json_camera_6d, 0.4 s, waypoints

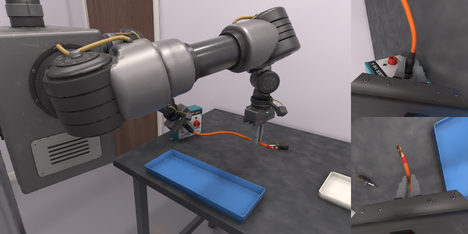R 279 78 855, 1 93 38, -78 24 -58, 8. L 60 55 1074, 53 53 67, -61 78 -13, 20. Base. Camera 1378, -1 -93 -38
{"right": {"position": [0.279, 0.078, 0.855], "rotation": [0.627, 0.290, -0.723, -0.779, 0.240, -0.580], "gripper": 0.008}, "left": {"position": [0.060, 0.055, 1.074], "rotation": [0.586, 0.341, -0.735, -0.613, 0.780, -0.127], "gripper": 0.020}, "base": [0.000, 0.000, 0.000]}

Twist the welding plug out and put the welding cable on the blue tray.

{"right": {"position": [0.280, 0.078, 0.855], "rotation": [0.628, 0.293, -0.721, -0.778, 0.240, -0.581], "gripper": 0.007}, "left": {"position": [0.064, 0.057, 1.070], "rotation": [0.595, 0.323, -0.735, -0.409, 0.910, 0.069], "gripper": 0.000}, "base": [0.000, 0.000, 0.000]}
